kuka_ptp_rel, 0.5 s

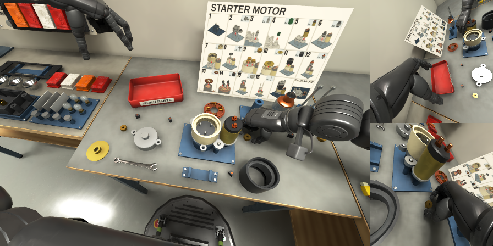R joints 92 64 -93 130 75 -48 13, 397 -141 835, 2 2 -100, 54 84 2, 20, tips 15 22 124, 15 71 125, 6 43 74, -10 40 66, -21 39 59. L joints 121 68 -84 101 116 -79 -17, 459 277 1064, 0 -1 -100, -57 82 0, 94, tips 15 8 124, 23 -101 126, 7 -102 126, -10 -41 66, -22 -39 60. Torso joints 198. Base. Camera 137 14 1269, 53 12 -84, 17 -98 -2

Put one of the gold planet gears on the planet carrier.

R: PTP_REL {A1 -0.02, A2 -0.08, A3 0.01, A4 -0.03, A5 -0.05, A6 -0.01, A7 0.06}
R: GRIP(9.5)
R: SET_thumb({thumb_x 0.0, thumb_y 7.8, thumb_z 0.0})
R: SET_index({index_x 0.7, index_y -6.9, index_z 0.1})
L: GRIP(94.2)
